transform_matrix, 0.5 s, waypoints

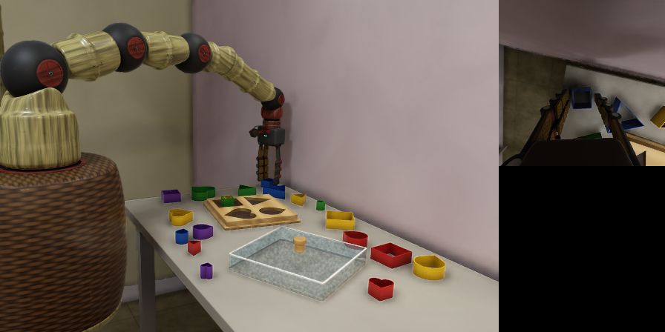R 818 296 39, -1 0 -100, 21 -98 0, 55. Base. Camera -90 -1054 446, 51 83 -22, 86 -52 2
matrix: 0.978 0.208 -0.006 0.818 0.208 -0.978 0.000 0.296 -0.005 -0.002 -1.000 0.039; gripper: 0.055
base: 0.000 0.000 0.000

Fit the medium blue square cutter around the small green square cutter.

matrix: 0.976 0.216 -0.006 0.818 0.216 -0.976 0.000 0.296 -0.006 -0.001 -1.000 0.037; gripper: 0.040
